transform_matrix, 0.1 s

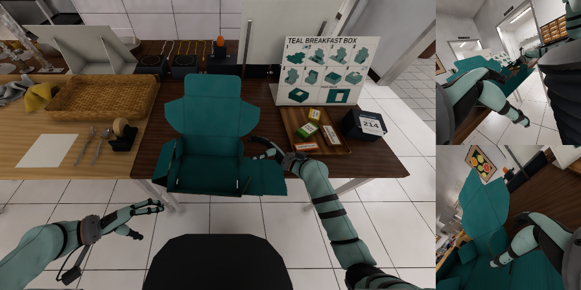R 463 -126 859, 2 100 -7, 97 -3 -22, 81, tips 12 -5 104, 17 104 95, 3 93 104. L 215 188 863, -2 -65 -76, -68 57 -46, 81, tips 13 11 103, 18 -89 104, 3 -90 105. Base. Head 0 47. Camera 138 1 1350, 57 0 -82, 0 -100 0
right matrix: 0.223 0.975 0.015 0.463 0.067 -0.031 0.997 -0.126 0.973 -0.221 -0.072 0.859; gripper: 0.081; thumb: 0.012 -0.005 0.104; index: 0.017 0.104 0.095; middle: 0.003 0.093 0.104
left matrix: -0.732 -0.681 -0.022 0.215 -0.508 0.567 -0.648 0.188 0.453 -0.463 -0.761 0.863; gripper: 0.081; thumb: 0.013 0.011 0.103; index: 0.018 -0.089 0.104; middle: 0.003 -0.090 0.105
base: 0.000 0.000 0.000
head: 0.000 0.827

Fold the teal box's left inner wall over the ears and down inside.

right matrix: 0.189 0.982 0.018 0.465 0.050 -0.027 0.998 -0.136 0.981 -0.188 -0.054 0.870; thumb: 0.012 -0.007 0.104; index: 0.017 0.098 0.100; middle: 0.003 0.085 0.106
left matrix: -0.683 -0.711 -0.169 0.202 -0.480 0.611 -0.630 0.179 0.551 -0.349 -0.758 0.862; thumb: 0.013 0.011 0.104; middle: 0.004 -0.090 0.105
